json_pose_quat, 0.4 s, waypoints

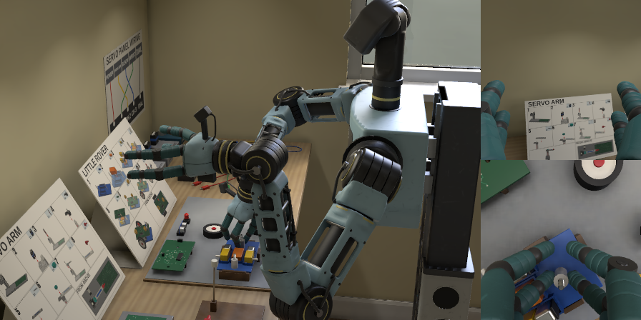R 405 -122 61, 24 -14 -96, -49 -87 1, 11, tips 19 -14 131, 19 13 131, -19 14 131, -19 -14 131. L 470 373 485, 98 -19 -7, -19 -98 3, 112, tips 19 66 131, 19 -66 131, -19 -66 131, -19 66 131. Base. Camera 82 1598 980, 17 -91 -37, -98 -18 0
{"right": {"position": [0.405, -0.122, 0.061], "rotation": [0.038, 0.958, -0.249, 0.137], "gripper": 0.011, "thumb": [0.019, -0.014, 0.131], "index": [0.019, 0.013, 0.131], "middle": [-0.019, 0.014, 0.131], "ring": [-0.019, -0.014, 0.131]}, "left": {"position": [0.470, 0.373, 0.485], "rotation": [0.077, 0.730, -0.060, 0.677], "gripper": 0.112, "thumb": [0.019, 0.066, 0.131], "index": [0.019, -0.066, 0.131], "middle": [-0.019, -0.066, 0.131], "ring": [-0.019, 0.066, 0.131]}, "base": [0.000, 0.000, 0.000]}

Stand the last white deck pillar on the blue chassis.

{"right": {"gripper": 0.026, "thumb": [0.019, -0.021, 0.131], "index": [0.019, 0.021, 0.131], "middle": [-0.019, 0.020, 0.130], "ring": [-0.019, -0.020, 0.130]}, "left": {"rotation": [0.077, 0.729, -0.060, 0.677]}}
